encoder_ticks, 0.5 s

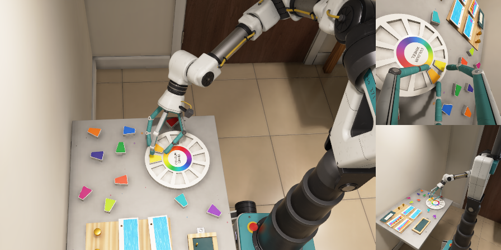R joints 15 59 -48 112 66 -42 33, 480 -189 38, 27 55 -79, 95 -4 30, 53, tips 0 -35 200, 27 15 200, -29 17 200. Torso joints 449. Base. Camera 510 485 1251, -9 -53 -84, -100 3 9
2216,2716,1499,3326,2802,1569,2419,53,0,-35,200,27,15,200,-29,17,200,449,0,0,2048

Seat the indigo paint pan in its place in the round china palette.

2241,2721,1504,3342,2813,1537,2423,56,0,-34,200,30,17,200,-30,17,200,449,0,0,2048
